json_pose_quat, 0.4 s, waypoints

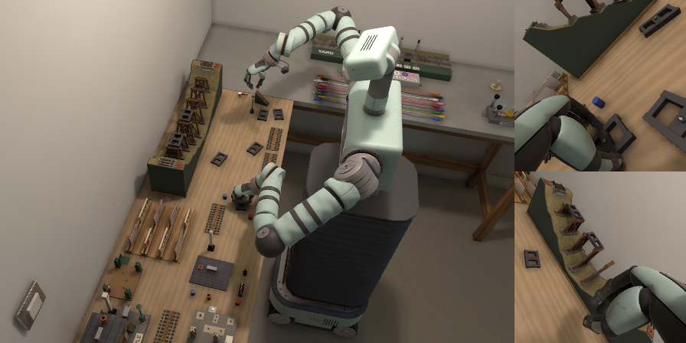R 429 -259 233, 0 0 -100, 97 25 0, 10, tips 13 28 105, 18 51 105, 4 51 105. L 392 128 12, 0 1 -100, -99 -11 0, 22, tips 13 -15 104, 12 -62 105, 5 -37 56. Base. Camera 248 1134 1394, 6 -64 -76, -98 -18 7
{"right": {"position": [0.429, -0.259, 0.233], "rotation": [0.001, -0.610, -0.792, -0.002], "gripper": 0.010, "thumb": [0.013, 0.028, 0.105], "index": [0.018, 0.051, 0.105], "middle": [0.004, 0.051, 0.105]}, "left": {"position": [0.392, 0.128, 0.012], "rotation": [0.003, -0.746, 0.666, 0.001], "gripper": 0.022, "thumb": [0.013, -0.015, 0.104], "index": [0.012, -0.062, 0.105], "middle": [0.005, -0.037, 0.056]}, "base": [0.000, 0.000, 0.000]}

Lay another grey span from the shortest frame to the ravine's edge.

{"right": {"gripper": 0.011, "thumb": [0.013, 0.027, 0.105]}, "left": {"position": [0.412, 0.125, 0.057], "rotation": [0.003, -0.744, 0.668, 0.001], "gripper": 0.007, "thumb": [0.014, -0.032, 0.101], "index": [0.014, -0.046, 0.101], "middle": [0.005, -0.037, 0.053]}}
